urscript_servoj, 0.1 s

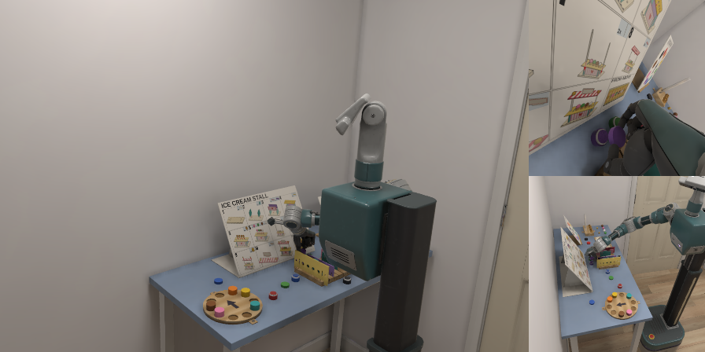R joints 45 39 -58 86 20 -102 95, 562 -291 45, -13 -8 -99, 46 -89 1, 16, tips 17 25 107, 17 67 108, 6 45 63, -10 42 56, -22 42 51. Torso joints 751. Base. Camera -730 1030 910, 73 -62 -28, -64 -77 4
servoj([0.7863, 0.6867, -1.0143, 1.5007, 0.3578, -1.7721, 1.6509])
rq_move(211)
set_thumb([0.017, 0.025, 0.107])
set_index([0.017, 0.067, 0.108])
set_middle([0.006, 0.045, 0.063])
set_ring([-0.010, 0.042, 0.056])
set_little([-0.022, 0.042, 0.051])
set_torso([0.751])
set_base([0.000, 0.000, 0.0000])

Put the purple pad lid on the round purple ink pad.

servoj([0.7843, 0.6806, -1.0166, 1.4910, 0.3515, -1.7702, 1.6550])
rq_move(252)
set_thumb([0.018, 0.030, 0.104])
set_index([0.018, 0.059, 0.104])
set_ring([-0.010, 0.042, 0.057])
set_little([-0.021, 0.042, 0.051])
set_base([0.000, 0.000, -0.0004])
